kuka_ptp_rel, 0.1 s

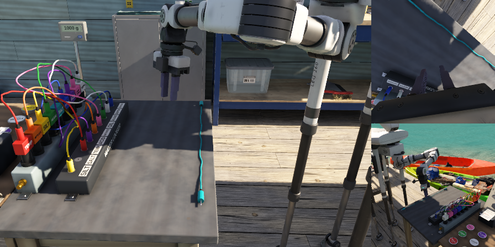R joints -35 106 91 120 -96 -85 -110, 647 -163 116, 12 8 -99, -43 90 2, 32. Torso joints 624. Base. Camera 862 699 479, -26 -85 -46, -95 30 -1

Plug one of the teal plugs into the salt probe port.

PTP_REL {A1 0.08, A2 -1.69, A3 -0.59, A4 0.42, A5 -2.35, A6 0.78, A7 -4.47}
